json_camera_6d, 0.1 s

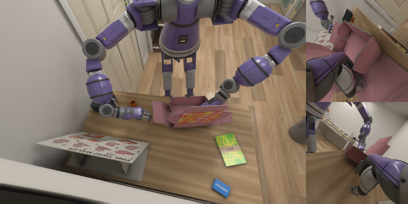R -51 89 867, 46 46 76, 89 -27 -37, 41, tips 15 19 125, 21 75 126, 4 75 125, -12 75 122. L 308 94 869, 12 86 49, 99 -11 -5, 0, tips 22 -34 108, 20 -47 105, 7 -45 63, -10 -44 56. Base. Camera 828, -10 -53 -84
{"right": {"position": [-0.051, 0.089, 0.867], "rotation": [-0.040, -0.845, 0.533, 0.889, -0.273, -0.367], "gripper": 0.041, "thumb": [0.015, 0.019, 0.125], "index": [0.021, 0.075, 0.126], "middle": [0.004, 0.075, 0.125], "ring": [-0.012, 0.075, 0.122]}, "left": {"position": [0.308, 0.094, 0.869], "rotation": [-0.014, -0.495, 0.869, 0.992, -0.113, -0.049], "gripper": 0.000, "thumb": [0.022, -0.034, 0.108], "index": [0.020, -0.047, 0.105], "middle": [0.007, -0.045, 0.063], "ring": [-0.010, -0.044, 0.056]}, "base": [0.000, 0.000, 0.000]}

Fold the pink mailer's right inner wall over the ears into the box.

{"right": {"position": [-0.056, 0.089, 0.865], "rotation": [-0.040, -0.847, 0.530, 0.883, -0.277, -0.378], "gripper": 0.042, "thumb": [0.015, 0.019, 0.125], "index": [0.021, 0.075, 0.126], "middle": [0.004, 0.076, 0.125], "ring": [-0.012, 0.075, 0.122]}, "left": {"position": [0.308, 0.095, 0.870], "rotation": [-0.019, -0.496, 0.868, 0.993, -0.114, -0.043], "gripper": 0.000, "thumb": [0.022, -0.054, 0.095], "index": [0.022, -0.036, 0.098], "middle": [0.007, -0.045, 0.063], "ring": [-0.010, -0.043, 0.056]}, "base": [0.000, 0.000, 0.000]}
